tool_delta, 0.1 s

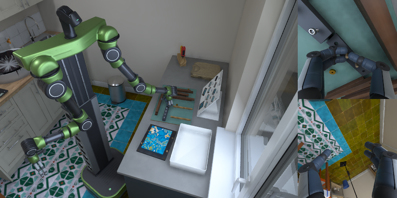R -743 1246 709, 17 94 -30, 75 -32 -58, 84, tips 0 -51 146, 12 50 147, -12 50 147. L 134 1425 1481, 0 100 0, -50 0 87, 2, tips 0 11 129, 12 -8 131, -12 -9 131. Base. Camera 1443, -2 67 74, 100 3 0

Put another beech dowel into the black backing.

R500500500500500500501t500500500i500500500m500500500 L500501484500500500499t500499500i500499500m500501500 B500500500
